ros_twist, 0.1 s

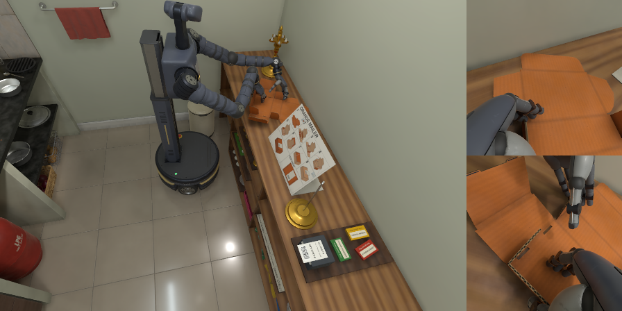R 500 108 32, -30 9 -95, 95 -9 -31, 55, tips 24 40 121, 21 110 122, 7 110 120, -13 111 119, -28 108 100. L 665 104 56, -40 -66 -63, -91 27 31, 96, tips 15 13 122, 21 -105 124, 4 -107 124, -12 -108 121, -28 -105 102. Base. Camera 189 -1263 1186, 9 59 -80, 100 -6 7

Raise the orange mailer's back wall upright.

right_twist: {linear: {x: 0.000, y: 0.000, z: 0.000}, angular: {x: 0.00, y: 0.00, z: 0.00}}
right_gripper: {position: 0.055}
right_thumb: {thumb_x: 0.000, thumb_y: 0.000, thumb_z: 0.000}
right_index: {index_x: 0.000, index_y: 0.000, index_z: 0.000}
right_middle: {middle_x: 0.000, middle_y: 0.000, middle_z: 0.000}
right_ring: {ring_x: 0.000, ring_y: 0.000, ring_z: 0.000}
right_little: {little_x: 0.000, little_y: 0.000, little_z: 0.000}
left_twist: {linear: {x: 0.000, y: 0.000, z: 0.000}, angular: {x: 0.00, y: 0.00, z: 0.00}}
left_gripper: {position: 0.096}
left_thumb: {thumb_x: 0.000, thumb_y: 0.000, thumb_z: 0.000}
left_index: {index_x: 0.000, index_y: 0.000, index_z: 0.000}
left_middle: {middle_x: 0.000, middle_y: 0.000, middle_z: 0.000}
left_ring: {ring_x: 0.000, ring_y: 0.000, ring_z: 0.000}
left_little: {little_x: 0.000, little_y: 0.000, little_z: 0.000}
cmd_vel: {linear: {x: 0.000, y: 0.000}, angular: {z: 0.00}}
